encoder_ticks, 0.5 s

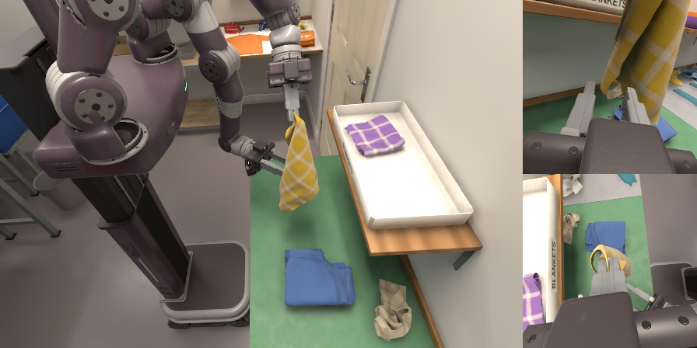R joints -36 32 23 85 144 -67 -37, 427 -74 1247, 5 -63 -78, -100 -9 0, 2. L joints -26 71 76 44 -12 -99 -3, 413 -29 1030, 80 -60 -2, -60 -80 -1, 36. Torso joints 985. Base. Camera 371 -630 1653, -4 68 -73, 100 -2 -7
1641,2409,2313,3013,3688,1283,1630,2,1757,2853,2913,2544,1915,923,2018,36,985,0,0,2048

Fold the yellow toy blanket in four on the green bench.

1641,2410,2313,3013,3688,1282,1630,0,1749,2858,2903,2540,1941,933,2025,36,985,0,0,2048
